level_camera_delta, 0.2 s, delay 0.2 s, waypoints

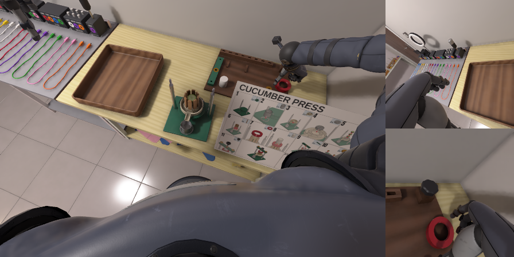R 438 597 516, 0 100 0, 94 0 33, 57, tips 15 -3 125, 15 96 126, 6 43 74, -10 40 66, -21 39 60. L -368 230 375, 0 100 1, 46 0 -89, 96, tips 15 12 123, 21 -106 124, 4 -106 125, -13 -107 122, -28 -104 102. Base. Head -12 66. Camera 660, 0 91 41, 100 0 0

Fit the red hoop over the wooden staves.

R514513503501500500501t500501500i500500500m500500499r500501499l500500500 L500500500499501501500 E496497
